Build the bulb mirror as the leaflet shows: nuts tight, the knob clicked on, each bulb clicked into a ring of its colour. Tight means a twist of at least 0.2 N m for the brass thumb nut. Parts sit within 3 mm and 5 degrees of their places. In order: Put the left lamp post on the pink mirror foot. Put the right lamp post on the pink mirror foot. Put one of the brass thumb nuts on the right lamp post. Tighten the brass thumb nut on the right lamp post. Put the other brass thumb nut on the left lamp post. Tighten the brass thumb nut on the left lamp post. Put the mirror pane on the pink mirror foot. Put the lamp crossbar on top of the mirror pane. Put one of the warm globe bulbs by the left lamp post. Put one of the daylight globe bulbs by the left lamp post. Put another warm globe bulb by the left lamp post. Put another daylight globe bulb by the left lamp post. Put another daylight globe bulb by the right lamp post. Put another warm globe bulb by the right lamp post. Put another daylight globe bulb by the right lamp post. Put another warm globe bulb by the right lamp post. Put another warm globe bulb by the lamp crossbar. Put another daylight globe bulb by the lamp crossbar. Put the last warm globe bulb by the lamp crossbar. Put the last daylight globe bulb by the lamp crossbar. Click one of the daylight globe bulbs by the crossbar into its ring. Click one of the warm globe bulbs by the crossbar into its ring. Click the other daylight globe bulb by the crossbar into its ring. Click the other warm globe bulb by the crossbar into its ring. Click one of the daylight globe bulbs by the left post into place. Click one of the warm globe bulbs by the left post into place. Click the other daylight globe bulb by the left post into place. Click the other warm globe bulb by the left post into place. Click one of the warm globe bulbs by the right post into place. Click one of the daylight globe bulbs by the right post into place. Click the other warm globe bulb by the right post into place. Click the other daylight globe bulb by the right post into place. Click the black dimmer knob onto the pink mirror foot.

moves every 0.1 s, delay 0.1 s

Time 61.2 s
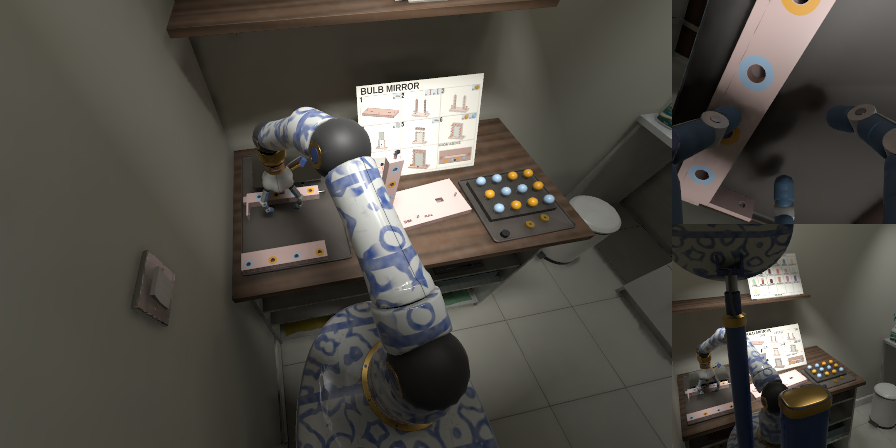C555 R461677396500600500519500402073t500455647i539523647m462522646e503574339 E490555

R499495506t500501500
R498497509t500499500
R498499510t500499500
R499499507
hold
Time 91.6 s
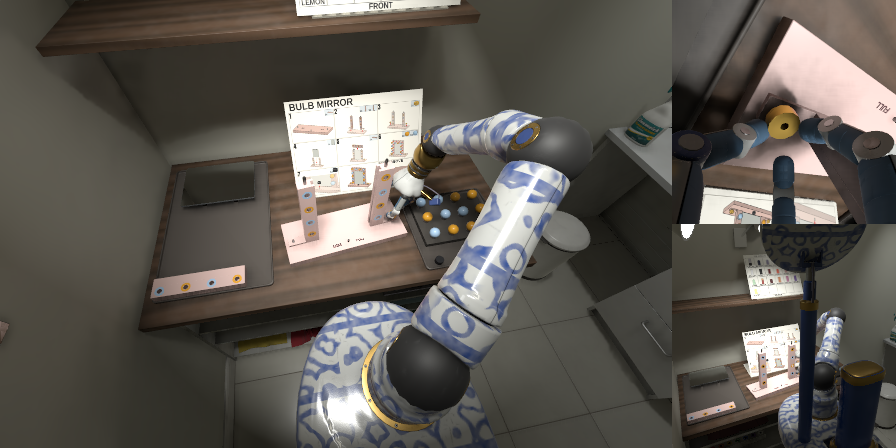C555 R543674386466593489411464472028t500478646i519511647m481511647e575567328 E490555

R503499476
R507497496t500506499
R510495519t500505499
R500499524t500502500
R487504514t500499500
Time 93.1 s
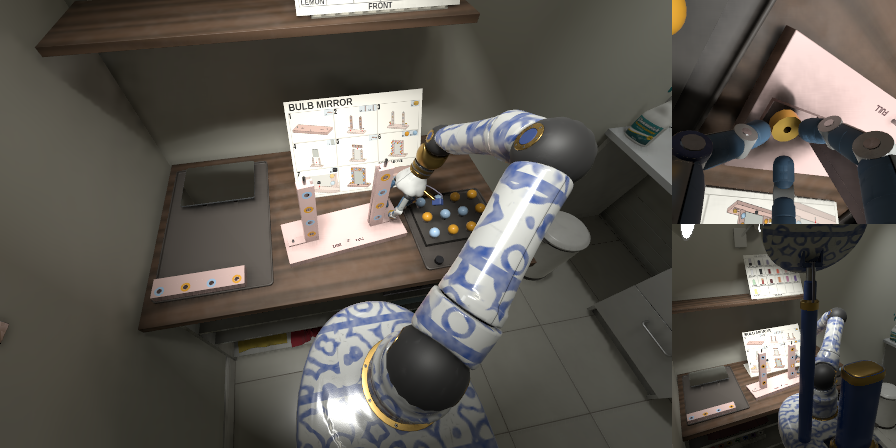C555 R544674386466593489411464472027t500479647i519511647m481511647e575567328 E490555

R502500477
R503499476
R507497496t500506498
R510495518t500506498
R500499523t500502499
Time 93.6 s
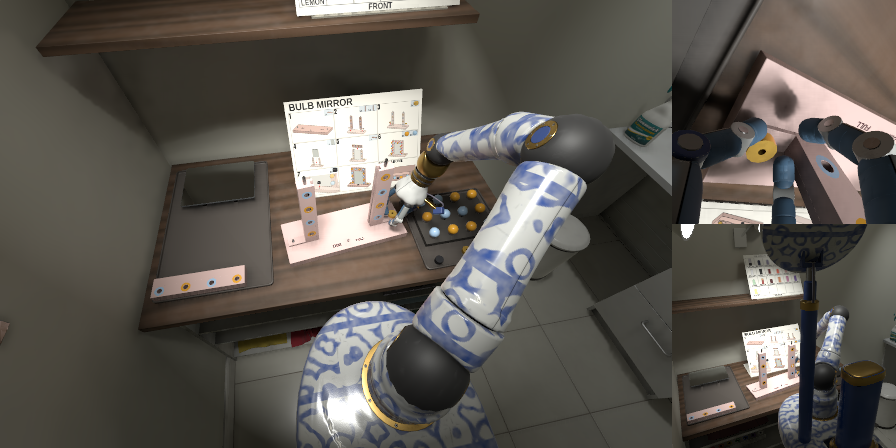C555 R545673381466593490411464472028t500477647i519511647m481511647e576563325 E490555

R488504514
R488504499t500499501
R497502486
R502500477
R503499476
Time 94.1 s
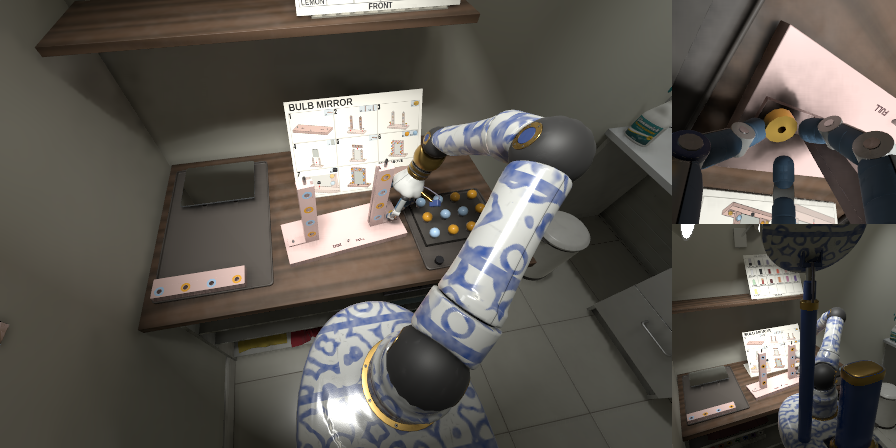C555 R543674385466593490411464472030t500475648i519511647m481511647e575566327 E490555

R506497496t500506498
R510495519t500505498
R500499524t500502499
R488504514t500499500
R488504498
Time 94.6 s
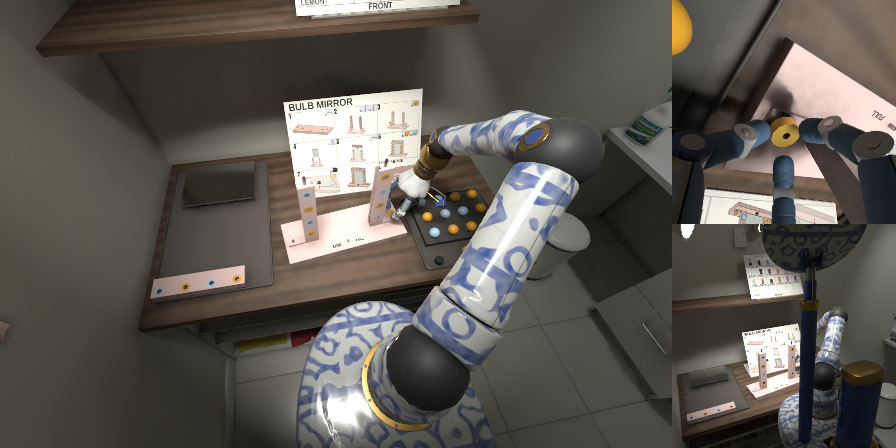C555 R545673385465593489411464472027t500479646i519511647m481511647e575566327 E490555

R497502486
R503500477
R504499476t500504499
R507496496t500506499
R510494519t500505499
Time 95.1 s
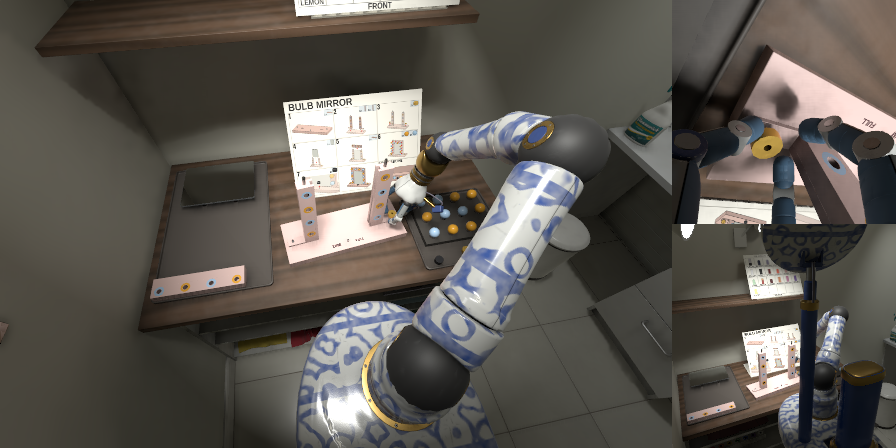C555 R544674380466593490411464472030t500475647i519511647m481511647e576563324 E490555

R500499524t500501500
R487505514
R488504498t500499500
R497502486
R502500477
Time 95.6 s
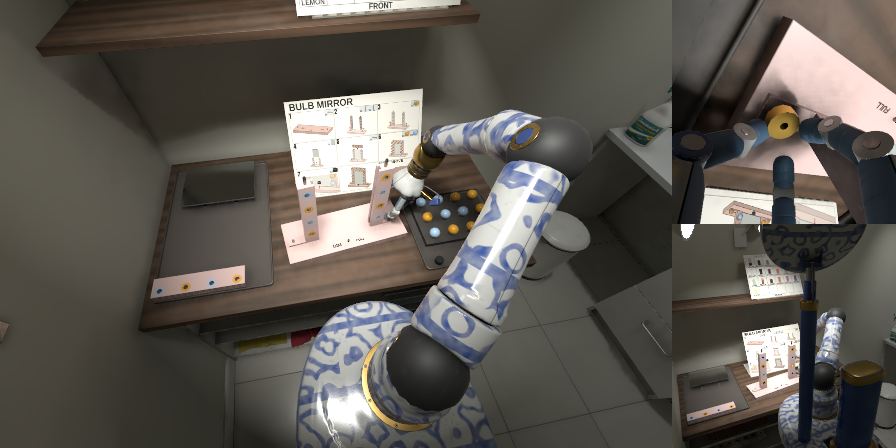C555 R543674386466593489411464472028t500478647i519511647m481511647e575566328 E490555

R503500476e508491486
R507497496t500506498
R512494518t500506498
R508495518t500501500
R503498507
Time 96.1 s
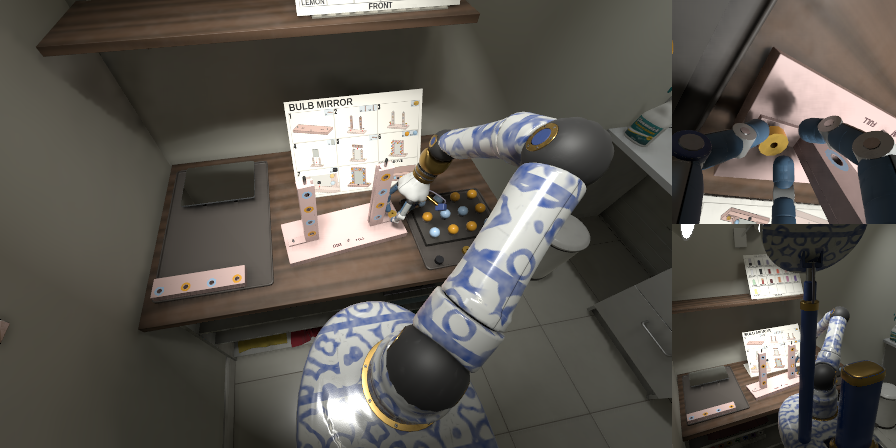C555 R546673383466593489411464472027t500479646i519511647m481511647e577565325 E490555

hold
hold
R491504505
R484506507
R488505499
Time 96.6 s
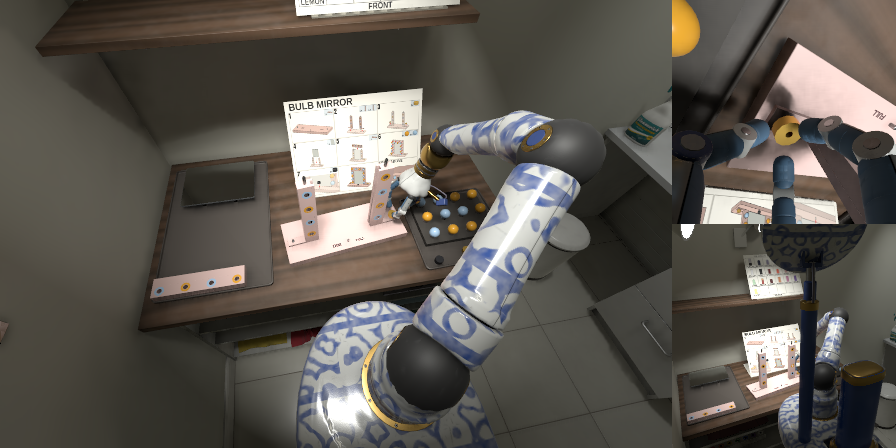C555 R546673386466593489411464472028t500478647i519511647m481511647e576566327 E490555

R497501486
R502500477500501500500
R503500476
R507496497t500506498
R510494519
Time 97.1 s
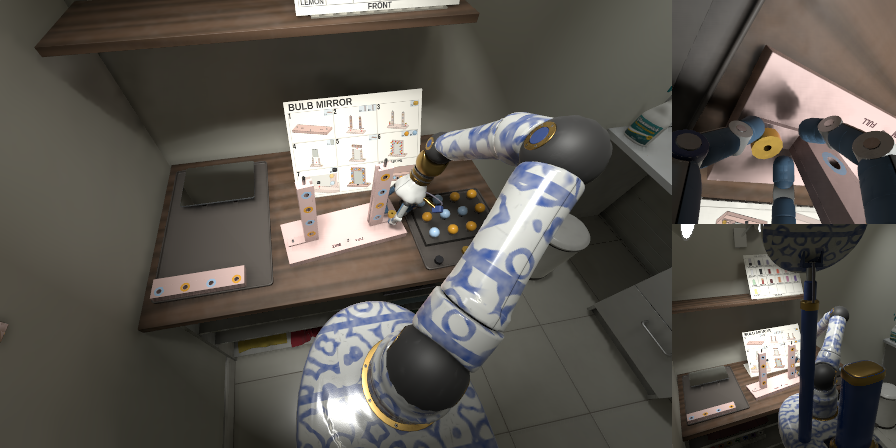C555 R544674380466593490411464473030t500475648i519511647m481511647e576563324 E490555

R500499524t500501500
R488504514
R489504499t500499500
R497502486
R502500477
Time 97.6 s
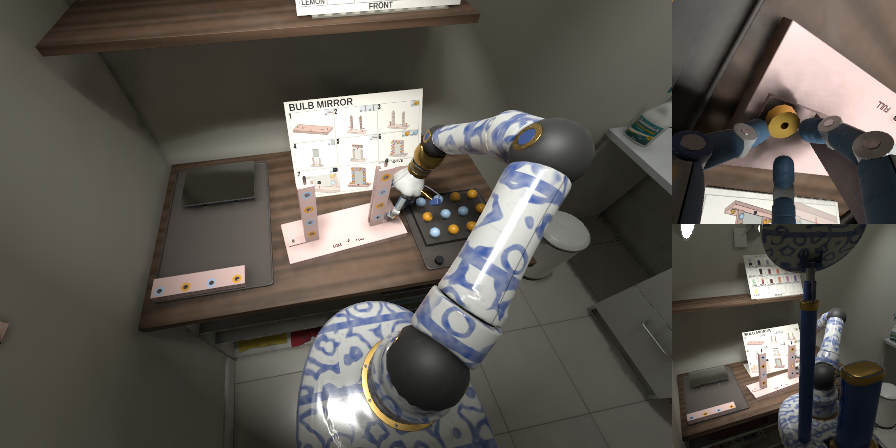C555 R543674386466593489411464473028t500478647i519511647m481511647e575567328 E490555

R504499476
R507496496t500506499
R510495519t500504499
R500499524t500501500
R487504515
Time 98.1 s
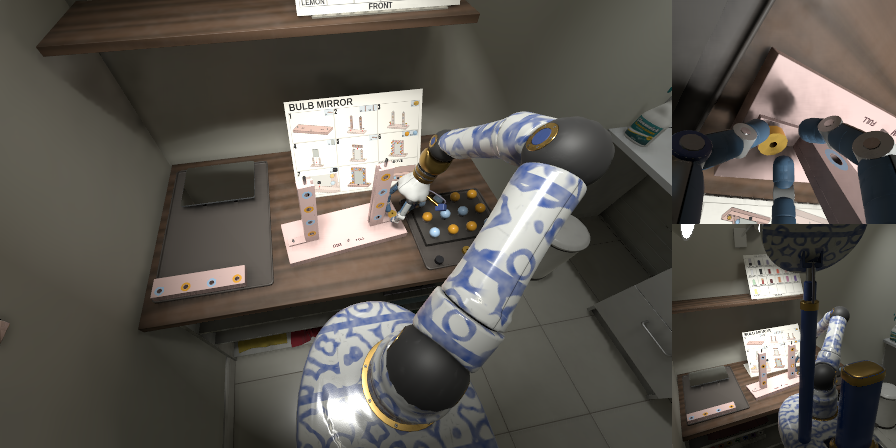C555 R546673383466593490411464473027t500479646i519511647m481511647e577565325 E490555

R488504499t500499500
R498502486
R503500476
R504500476
R507497497t500505499
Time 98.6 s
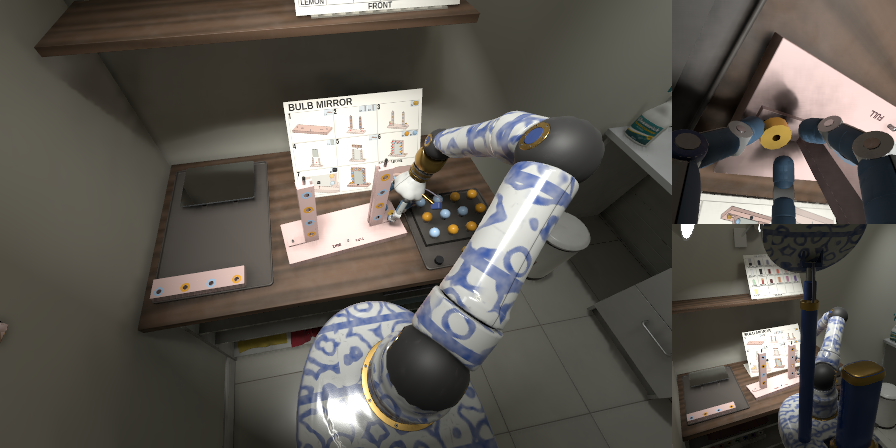C555 R544674382466593490410465473031t500474647i519511647m481511647e576564325 E490555

R510494519t500504499
R500499523t500501500
R487504514
R488504499
R498501486
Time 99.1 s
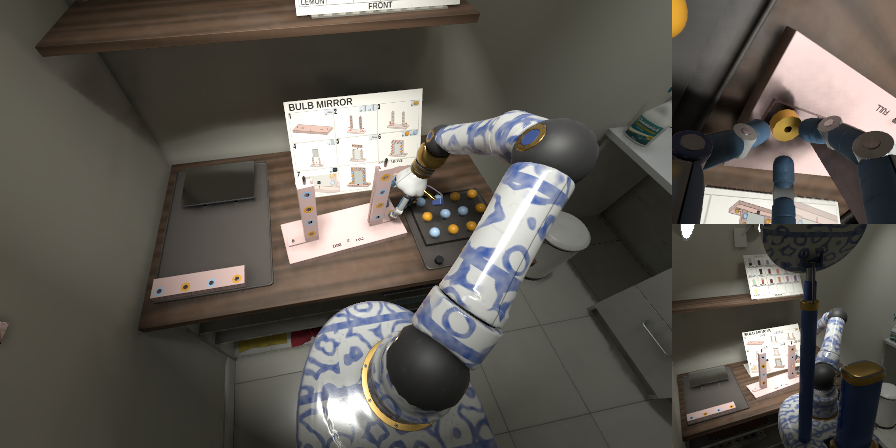C555 R544673386466593489411464473027t500479646i519511647m481511647e575567328 E490555

R503500477
R503500476
R506497496t500505498
R510494519t500504499
R500499524t500501500
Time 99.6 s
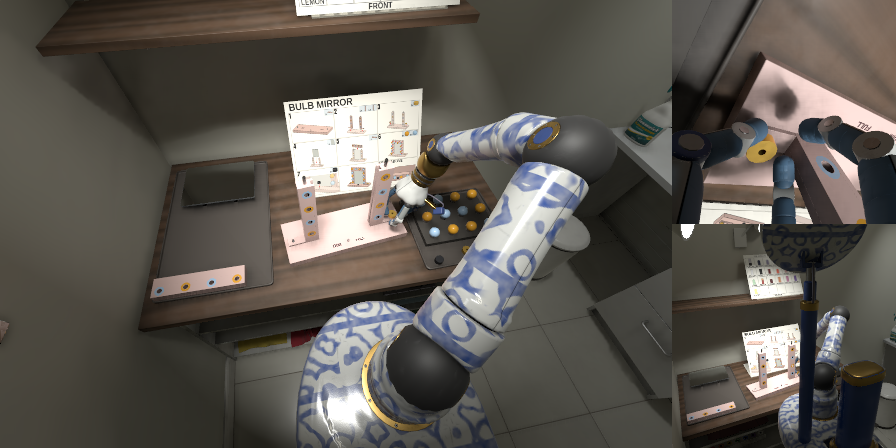C555 R545673380466593490411464473028t500478647i519511647m481511647e577563324 E490555

R488504515
R489504499t500499500
R498502486
R502500477
R503500476
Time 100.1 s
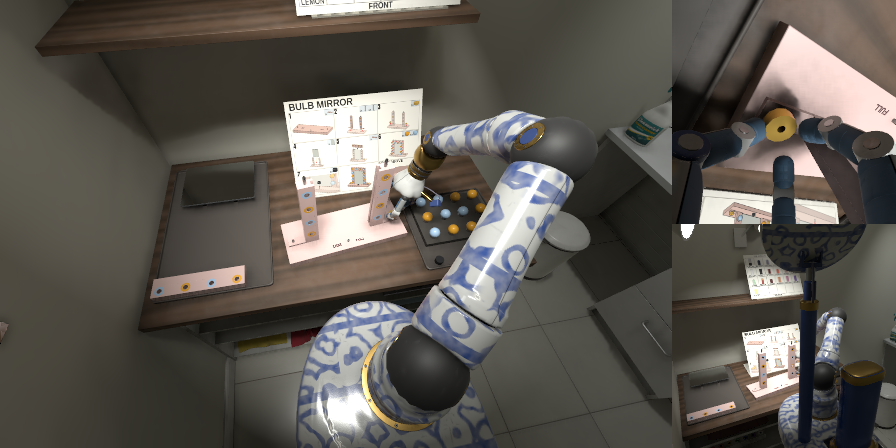C555 R543674385466593490411464473030t500475647i519511647m481511647e575566327 E490555

R507496496t500505499
R510494519t500505499
R500499524t500501500
R487505514
R489504498
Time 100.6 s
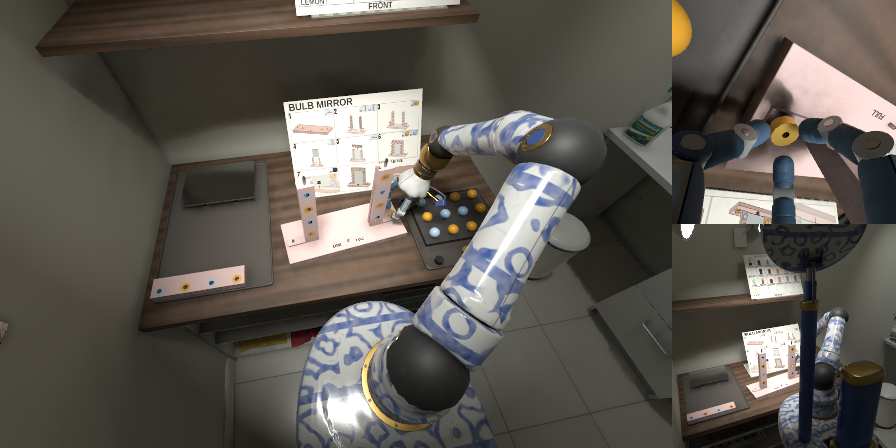C555 R546673385466593489411464473027t500479646i519511647m481511647e576566327 E490555

R498501486
R502500477
R503500476
R507497497t500505498
R510494519t500504498
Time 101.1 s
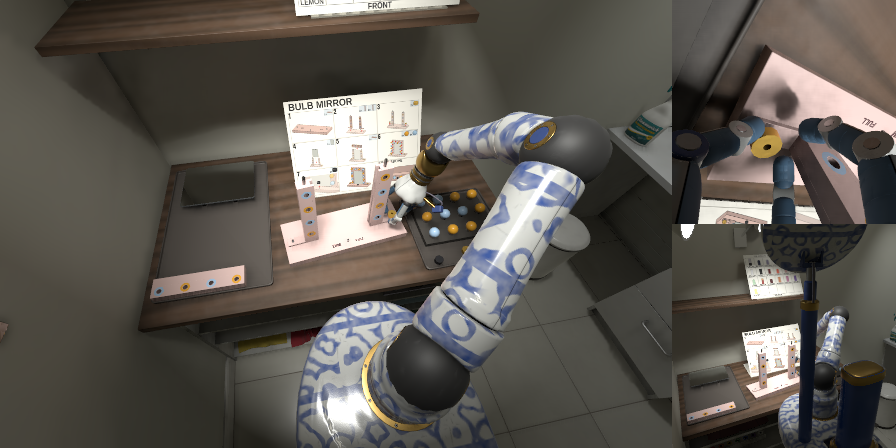C555 R544674380466593490411464473030t500475648i519511647m481511647e576563324 E490555

R500499523t500501500
R488504514
R489504499
R497502486
R502500477
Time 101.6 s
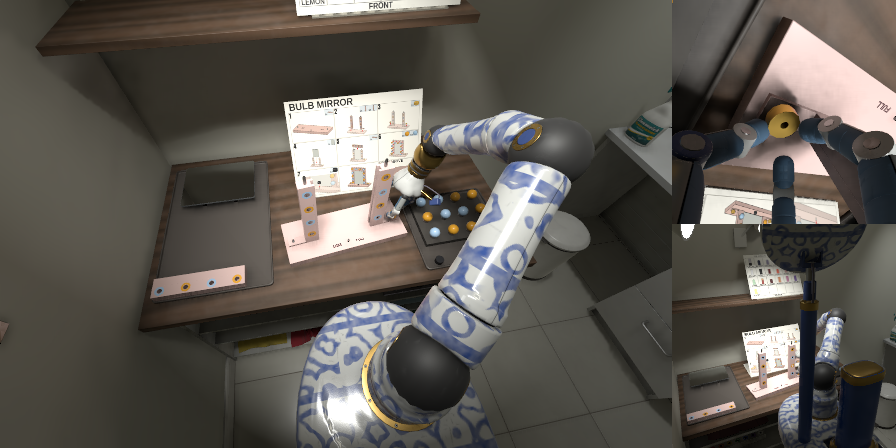C555 R543674386466593489411464473028t500478647i519511647m481511647e575567328 E490555

R503499476
R507497496t500505498
R510495519t500504498
R500499524t500501499
R487504514
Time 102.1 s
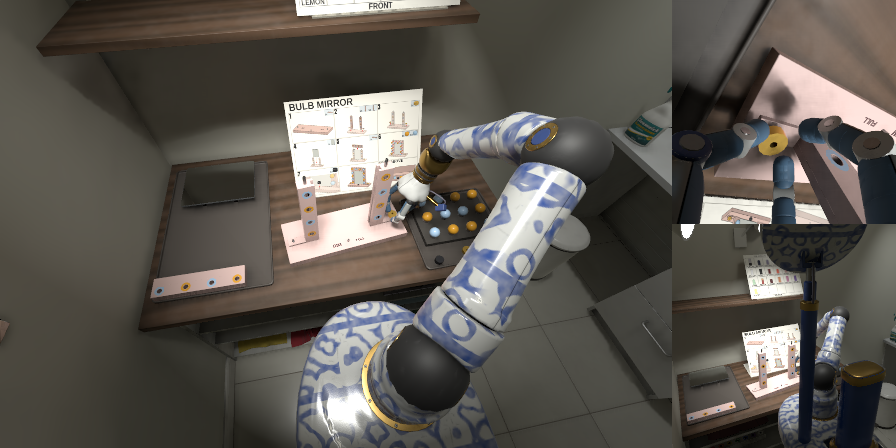C555 R546673383466593490411464473027t500479646i519511647m481511647e577565325 E490555

R489504498t500499501
R498501486
R502500477
R503500476
R507497497t500506498
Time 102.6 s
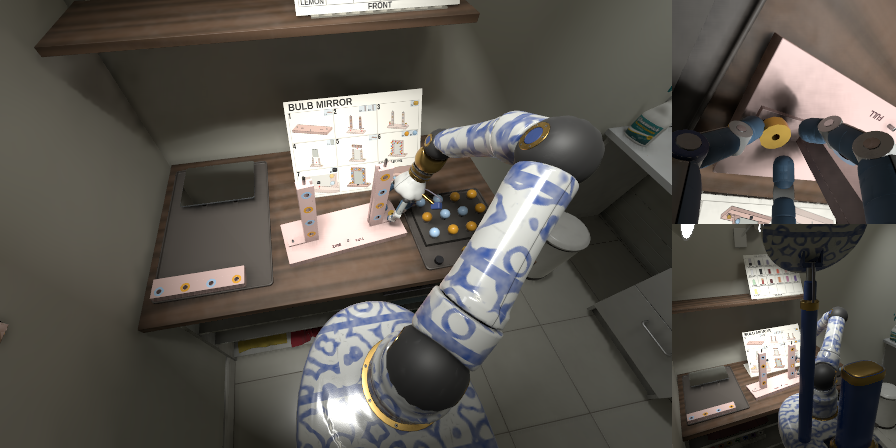C555 R544674382466594490410465473031t500474648i519511647m481511647e576564325 E490555

R510494519
R500499523t500501499
R488504514
R489504499t500499500
R497502486
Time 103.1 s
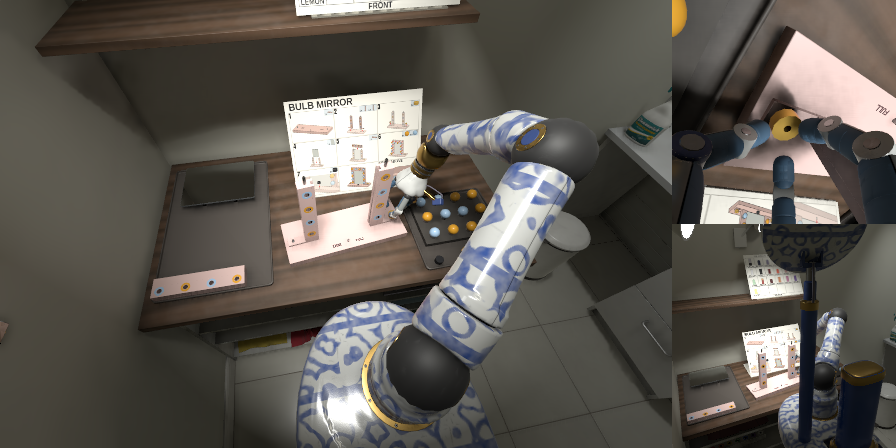C555 R544673386466593489411464473027t500479646i519511647m481511647e575567328 E490555

R502500477
R503499476
R507496497t500506499
R512494519
R509496519t500501500
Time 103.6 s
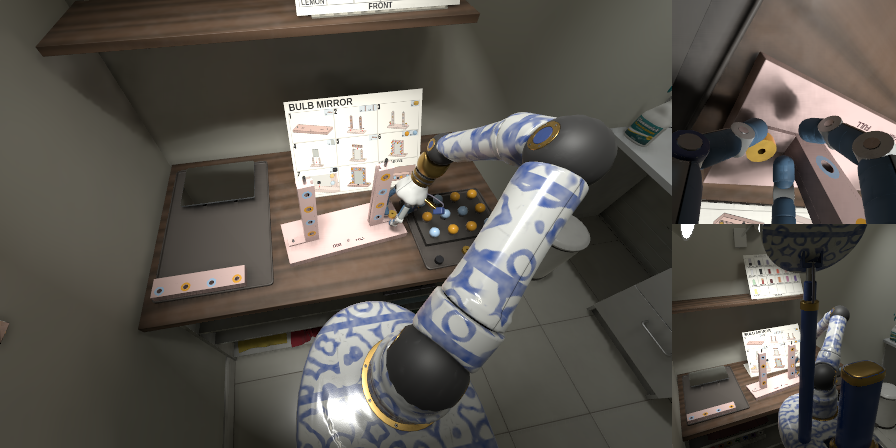C555 R545673380466593490411464473028t500478646i519511647m481511647e577563324 E490555

hold
Rt500499500
hold
R499500501
R491503505
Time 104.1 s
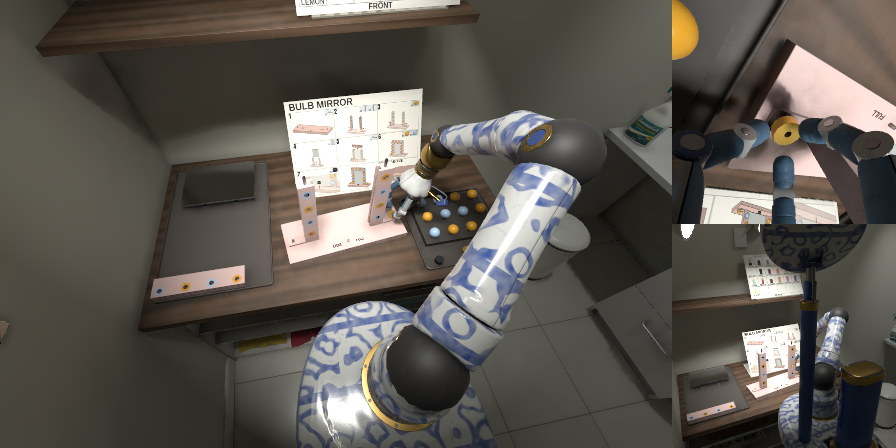C555 R547672385466593489411464473028t500478646i519511647m481511647e577566326 E490555

R484506507
R488505499
R498501486
R503500477
R504500477
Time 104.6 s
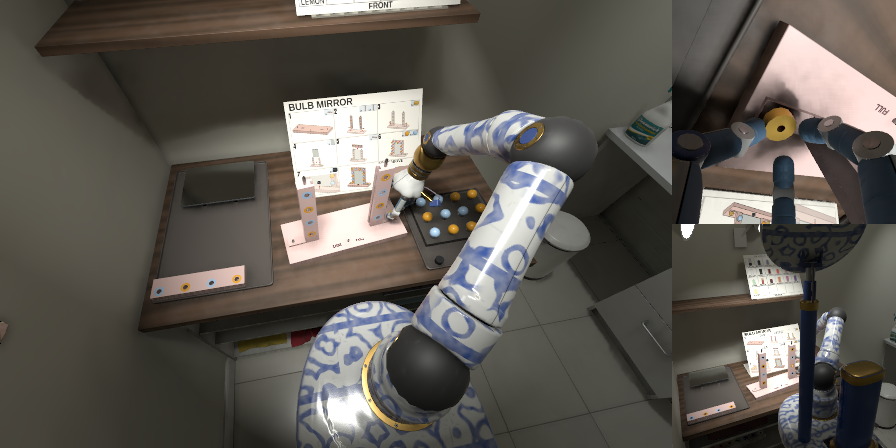C555 R543674384466594490410465473030t500475647i519511647m481511647e575566327 E490555

R507496497t500505499
R510494519t500504499
R499499523t500501500
R487504514
R489504499t500499500
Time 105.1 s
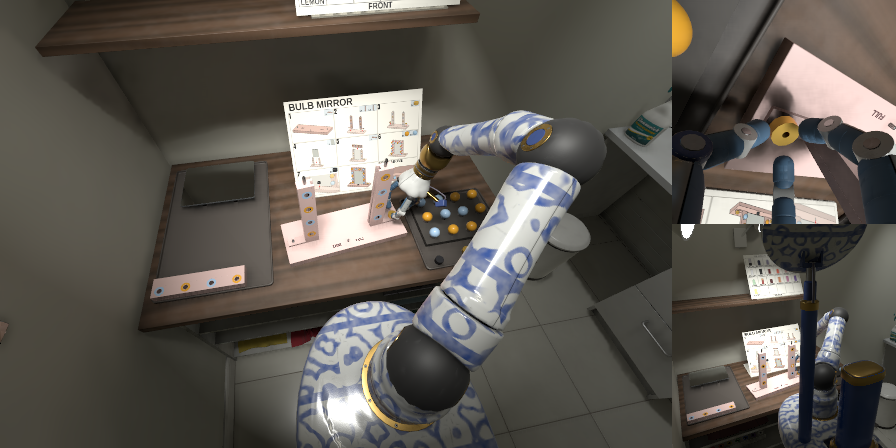C555 R546673385466593489411464473027t500479646i519511647m481511647e576566327 E490555

R498502486
R503500477
R503499476t500503499
R506497497t500505499
R510495519t500504499
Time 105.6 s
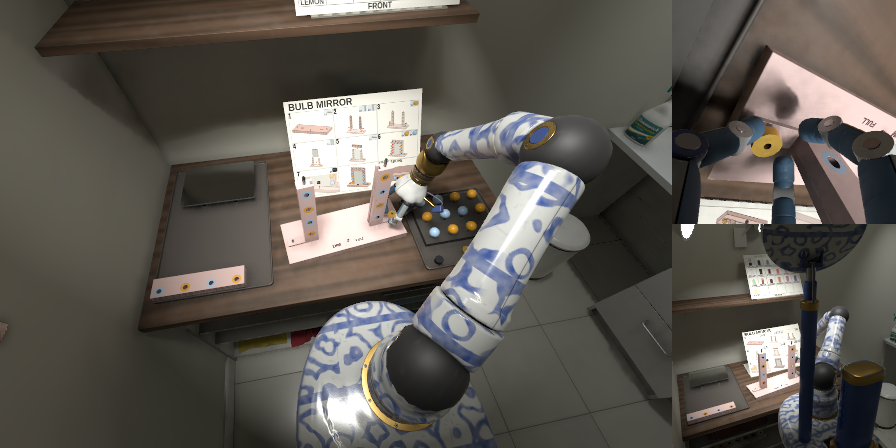C555 R544674380466593490411464473030t500475647i519511647m481511647e576563324 E490555

R500499524t500501500
R488504514
R489504499
R498502486
R503500477
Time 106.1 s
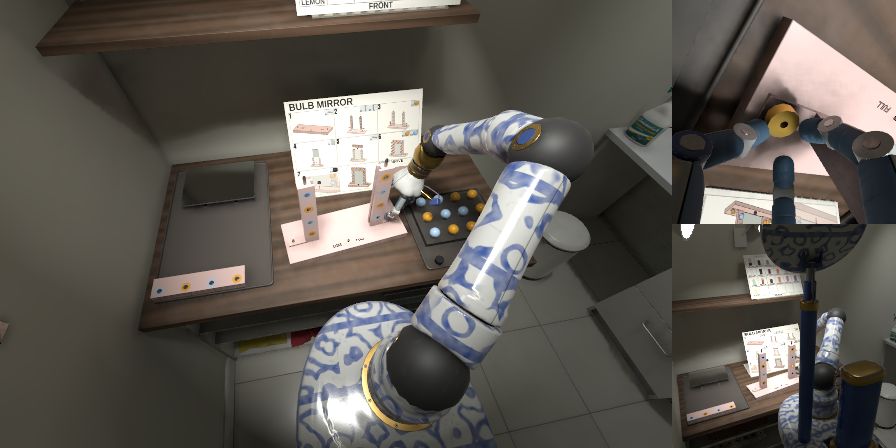C555 R543674386466593489411464473028t500478647i519511647m481511647e575567328 E490555

R503499476
R506496497
R510494519t500504499
R500499523t500501500
R488505514
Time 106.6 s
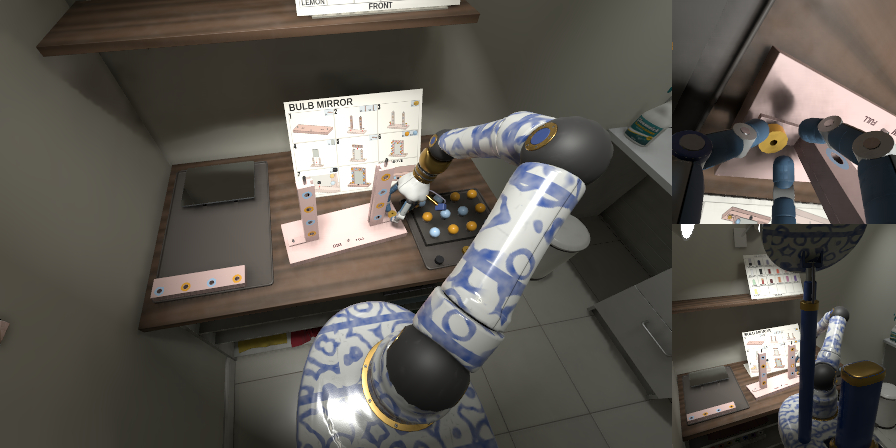C555 R546672383466593490411464473028t500478647i519511647m481511647e577565325 E490555

R488504499t500499500
R497502486
R503500477
R504500476
R507496496t500506498
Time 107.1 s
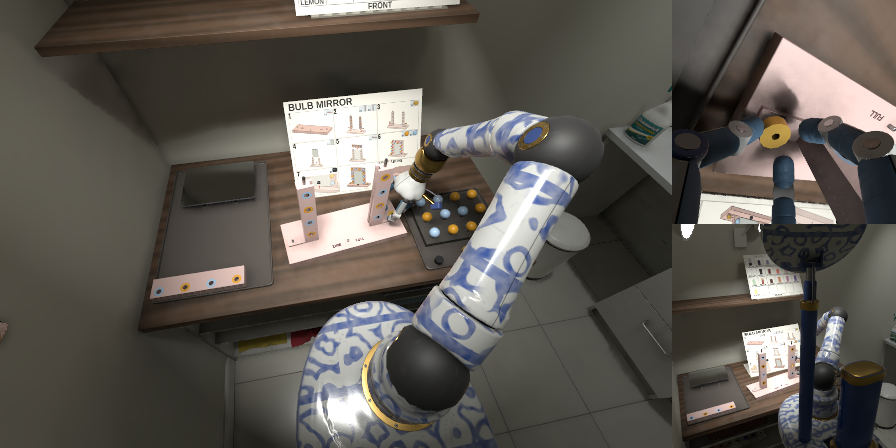C555 R544674382466593490410465473031t500474648i519511647m481511647e576564325 E490555

R510494520t500504499
R500499524t500501500
R487505514
R488504498
R498501486
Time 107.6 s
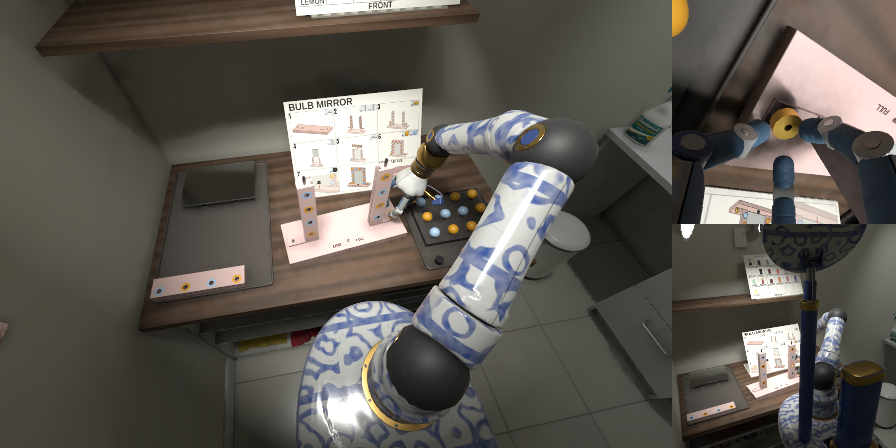C555 R544673387466593489411464473027t500479647i519511647m481511647e575567328 E490555

R503500477
R503500476
R506497497t500505498
R510494519
R500499524
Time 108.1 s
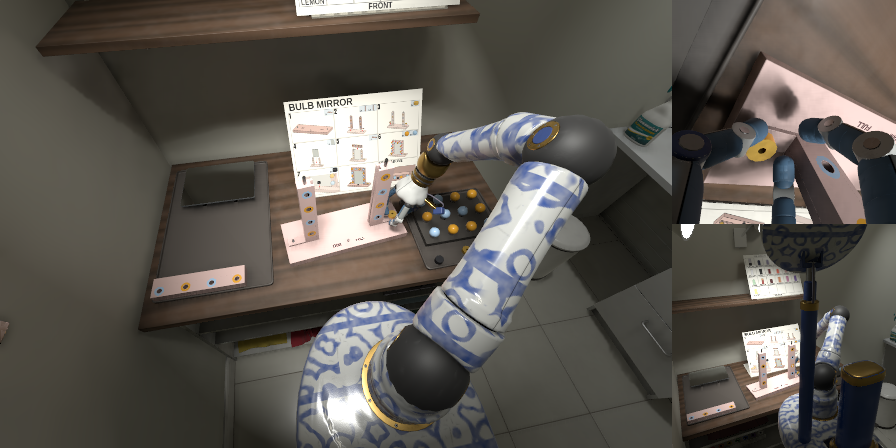C555 R545673381466593490411464473028t500478647i519511647m481511647e577563325 E490555

R488504514t500499500
R489504499
R498502486
R503500477
R503499476t500503500
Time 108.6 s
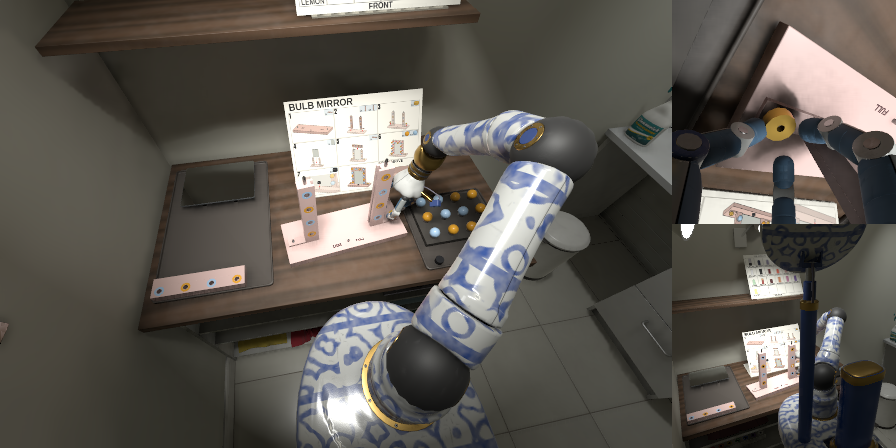C555 R543674385466593490411464473030t500475647i519511647m481511647e575566327 E490555

R506496497t500505499
R510494520
R500499524t500501500
R488505514
R489504498
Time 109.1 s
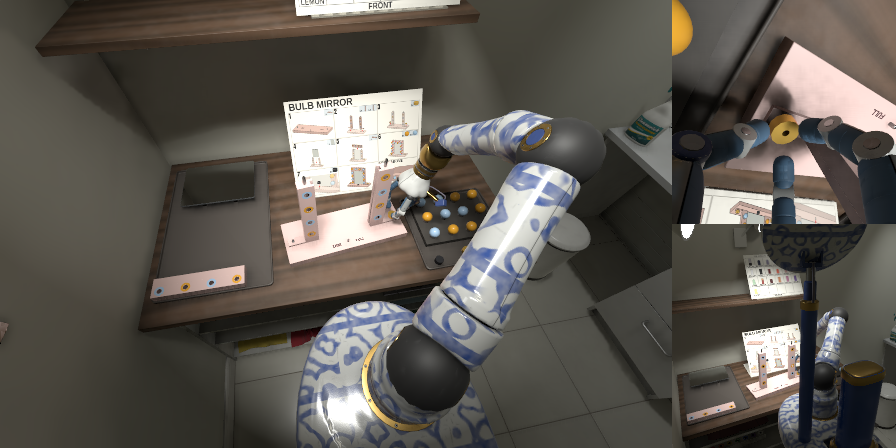C555 R545673386466593489411464473027t500479646i519511647m481511647e576566327 E490555

R498502486
R503500477
R503500476
R506496496
R510494519t500504499
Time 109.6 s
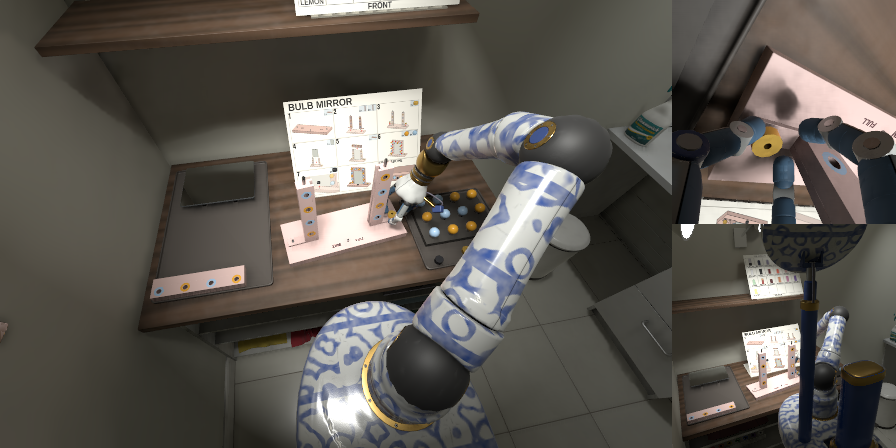C555 R544674380466593490411464473029t500476647i519511647m481511647e576563324 E490555

R500499524t500501499
R488505515
R488504499t500499500
R497501486
R503500477
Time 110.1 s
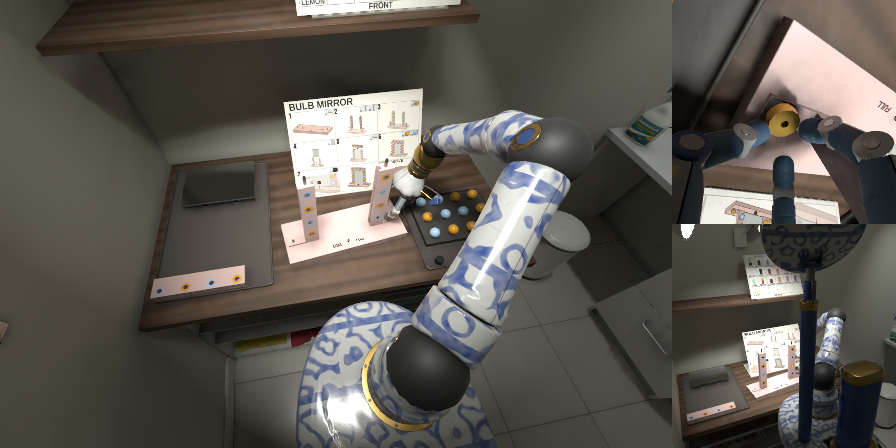C555 R543674386466593489411464473028t500478646i519511647m481511647e575567328 E490555

R504500476
R507497496t500505499
R510494519t500504499
R502499522t500501500
R491504512
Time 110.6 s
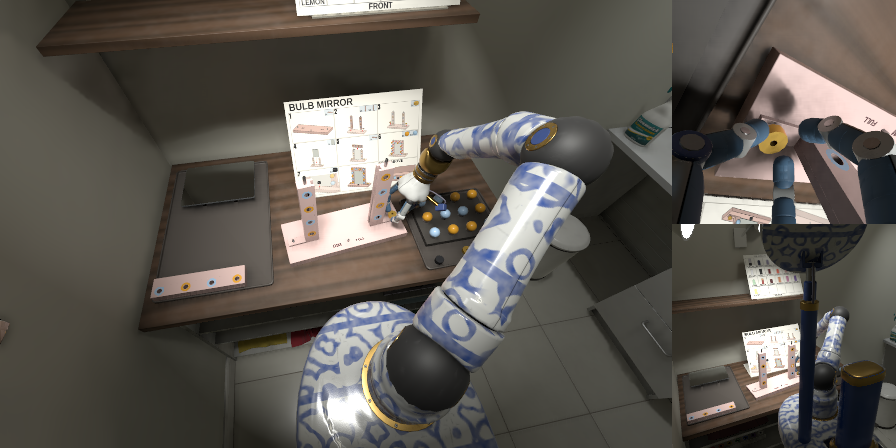C555 R546673383466593490411464473028t500478647i519511647m481511647e577565325 E490555

R489504498
R495502488
R500500480
R502500479
R506497497t500505498
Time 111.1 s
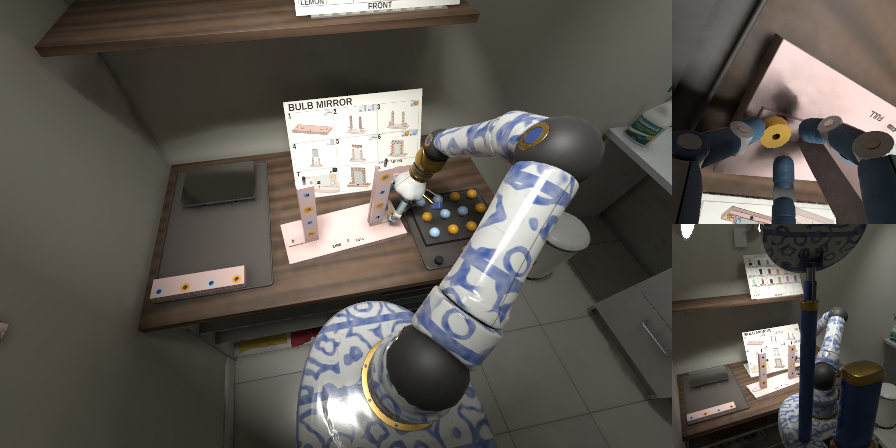C555 R544674382466594490410465473030t500474648i519511647m481511647e576564325 E490555

R511494517
R509496518
Rt500499500
hold
hold
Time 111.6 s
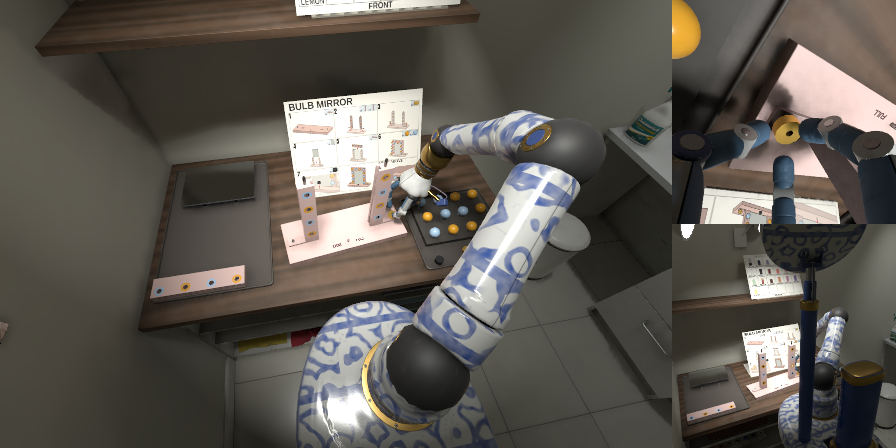C555 R547672385466593489411464473027t500479646i519511647m481511647e577566326 E490555

R491503505
R484505507
R488504498
R498501486
R503500477t500501500
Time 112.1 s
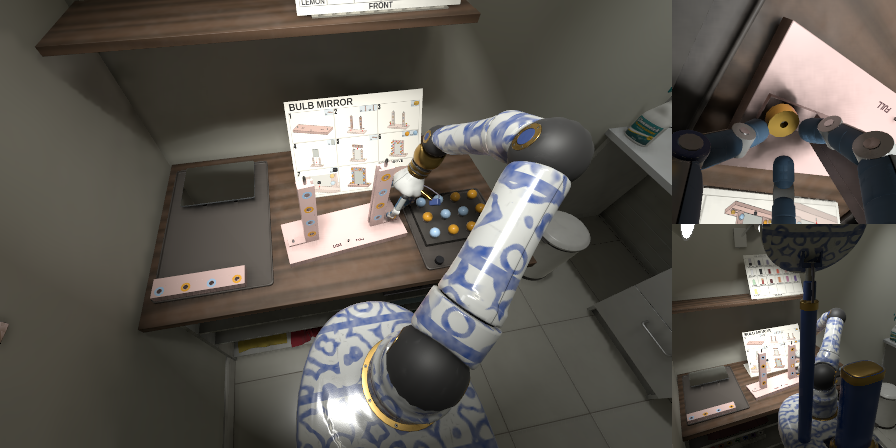C555 R543674386466593489411464473028t500477646i519511647m481511647e575566328 E490555

R504499477500499500500
R507496497t500506499
R510494520
R499499524t500501500
R487505515t500499500
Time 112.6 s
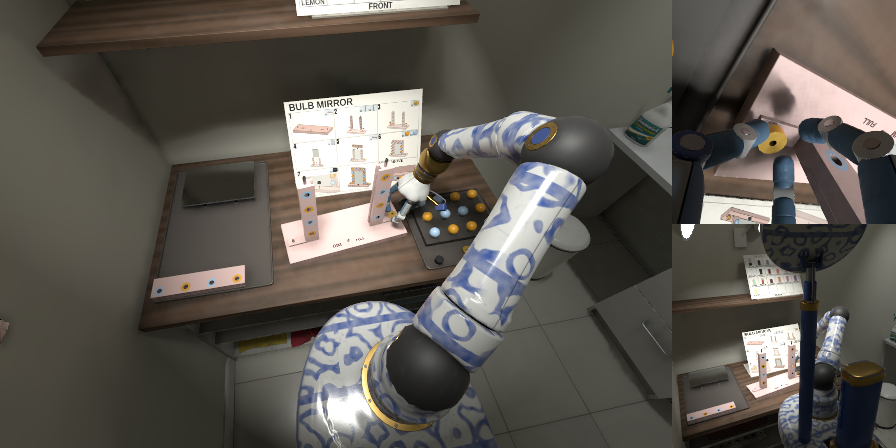C555 R546672383466594490411465472027t500479646i519511647m481511647e577565325 E490555

R489504499
R498502486
R503500477
R504499476
R506496496t500505499
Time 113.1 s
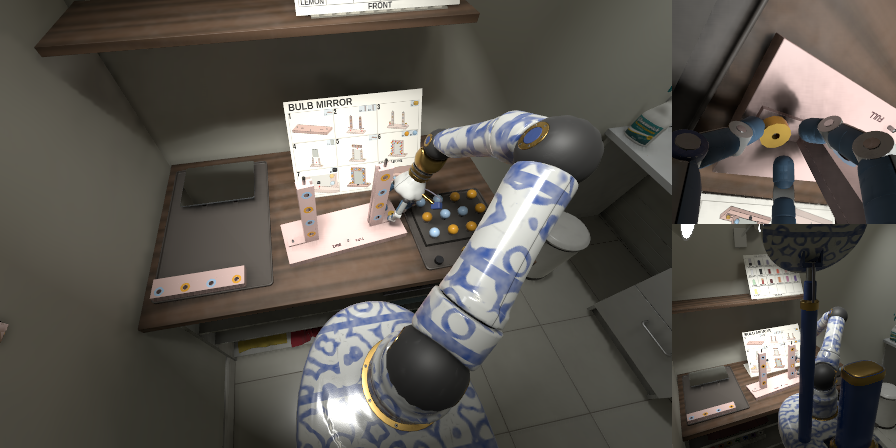C555 R544674382466594490411465472030t500474648i519511647m481511647e576564325 E490555

R510494519
R502499523t500501500
R491505512
R489504498t500499500
R495502488
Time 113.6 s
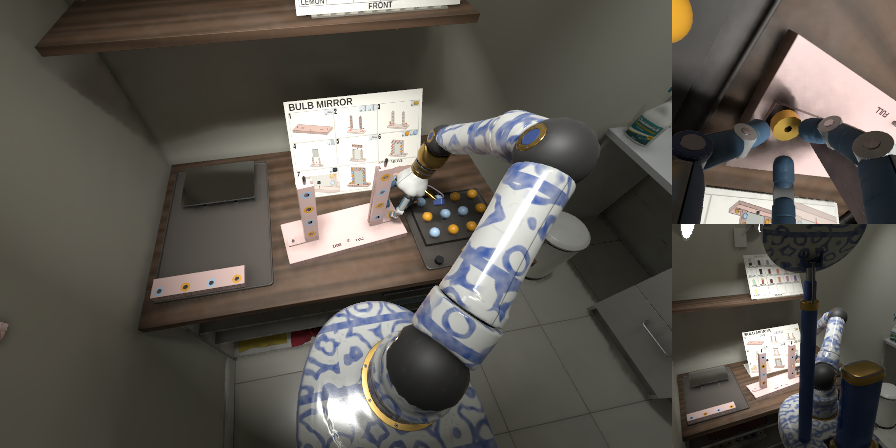C555 R545673386466593489411464472027t500479647i519511647m481511647e575567328 E490555

R500500480
R502500478
R506497497t500505499
R511495518t500505499
R502499521t500502500
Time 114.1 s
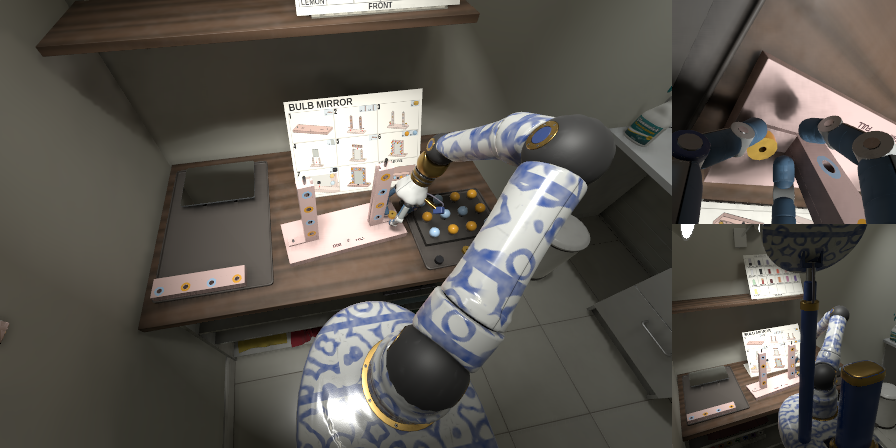C555 R545673381466594490411465472028t500477647i519511647m481511647e577563325 E490555

R491504512t500499500
R489503499t500499500
R495501488
R500500480
R502500478
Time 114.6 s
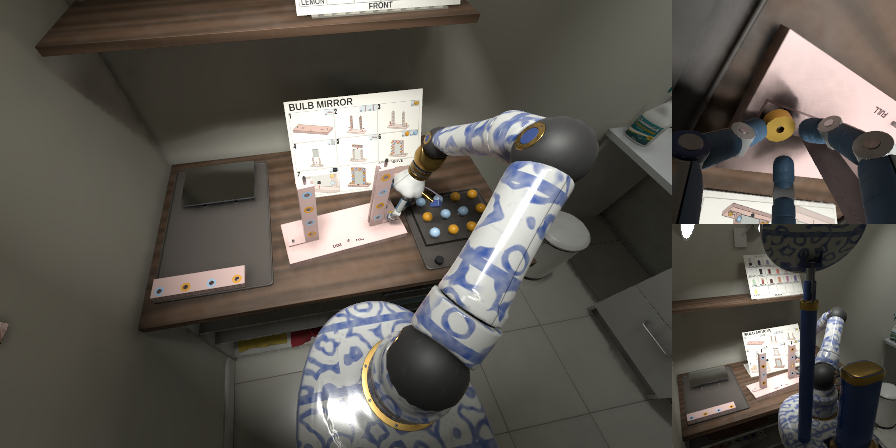C555 R543674384466594490411465472029t500475647i519511647m481511647e575565327 E490555

R506497497t500505499
R512494518t500504499
R510496518t500501500
hold
hold
